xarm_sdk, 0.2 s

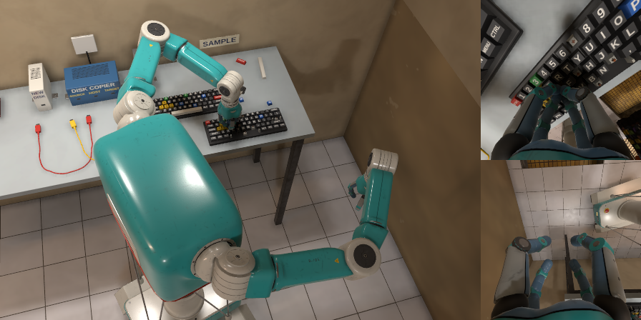R 563 -211 934, 1 0 -100, -45 89 -1, 44, tips 0 -29 123, 29 0 124, 0 29 123, -29 0 123. L 380 299 859, 1 0 -100, 96 -28 1, 0, tips 0 6 123, 8 0 124, 0 -4 122, -8 0 124. Base. Camera -177 -582 2194, 32 45 -83, 86 -52 5
right.set_servo_cartesian([562.9, -211.2, 934.1, -179.7, 0.4, -153.1])
right.set_gripper_position(296)
right.move_thumb(0.0, -28.7, 123.4)
right.move_index(28.8, 0.0, 123.6)
right.move_middle(0.0, 28.6, 123.2)
right.move_ring(-28.7, 0.0, 123.0)
left.set_servo_cartesian([380.0, 299.2, 858.5, 179.2, 0.0, 73.8])
left.set_gripper_position(0)
left.move_thumb(0.0, 6.3, 123.3)
left.move_index(7.7, 0.0, 123.9)
left.move_middle(0.0, -4.5, 122.5)
left.move_ring(-8.0, 0.0, 123.8)
base.move(0.0, 0.0, 0.0)

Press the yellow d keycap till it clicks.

right.set_servo_cartesian([564.7, -210.5, 933.7, -179.7, 0.4, -153.1])
right.set_gripper_position(297)
right.move_thumb(0.0, -28.3, 123.2)
right.move_index(28.9, 0.0, 123.6)
right.move_middle(0.0, 28.2, 123.3)
right.move_ring(-28.8, 0.0, 122.9)
left.set_servo_cartesian([379.0, 299.3, 851.3, 179.6, 0.3, 73.8])
left.move_thumb(0.0, 1.3, 118.3)
left.move_index(-4.3, 0.0, 115.9)
left.move_middle(0.0, 4.5, 115.5)
left.move_ring(4.0, 0.0, 115.8)
base.move(0.1, 0.0, 0.0)
